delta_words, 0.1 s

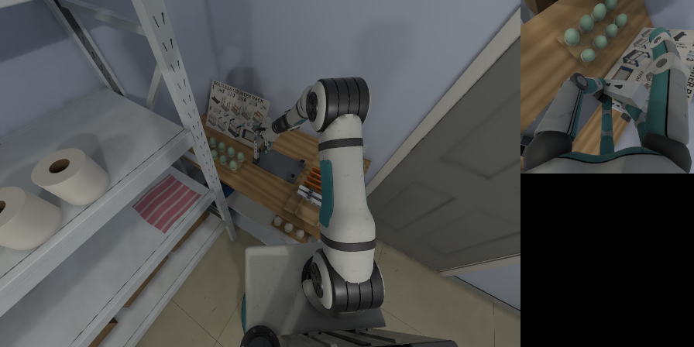R -8 721 726, -54 75 39, 58 0 81, 16, tips 0 -17 146, 89 -29 145, 9 13 145, -10 12 146, -90 -29 145. Base. Camera 952, 0 82 57, 100 0 0

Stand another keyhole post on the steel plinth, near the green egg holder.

R left 1 down 5 away 1 close 15t500520487i500500500m498485492r502486493l500500500 B500500500
